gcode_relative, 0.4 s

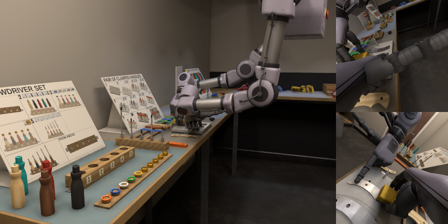R 509 -3 894, 0 1 -100, -14 99 1, 33, tips 12 21 124, 22 69 125, 5 69 124, -12 43 56, -28 40 51. L 372 69 856, -27 -5 -96, -50 86 9, 78, tips 122 -1 32, 31 -148 91, 5 -40 64, -11 -38 59, -27 -36 55. Base. Camera -133 1267 1196, 49 -86 -18, -87 -49 0

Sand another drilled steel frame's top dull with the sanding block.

T1 G91 G1 X-7.3 Y-1.2 Z0.0 A0.0 B0.0 C0.0 S18.7
T2 G91 G1 X0.0 Y0.0 Z0.0 A0.0 B0.0 C0.0 S62.6
T2 M100 (index) 0.1 2.6 2.4
